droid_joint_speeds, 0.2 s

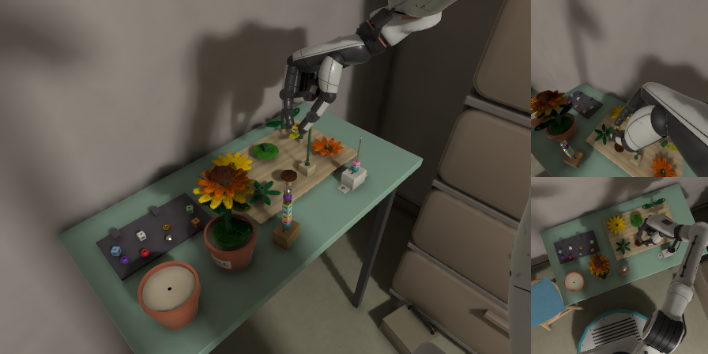R joints 46 37 83 -105 -87 132, 588 -270 961, -11 48 -87, 96 27 3, 1, tips 21 50 176, 23 81 178, 10 64 89, -14 61 80, -31 59 73. Torso joints 497. Base. Camera 156 181 1368, 57 -48 -67, -65 -76 -2

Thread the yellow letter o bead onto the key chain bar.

[0.36, 0.02, -0.13, -0.04, -0.10, 0.11, 1.00, 0.000, 0.005, -0.005, 0.000, -0.005, -0.005, 0.000, 0.000, 0.000, 0.000, 0.000, 0.000, 0.000, 0.000, 0.000, 0.000, 0.000, 0.000, 0.00]
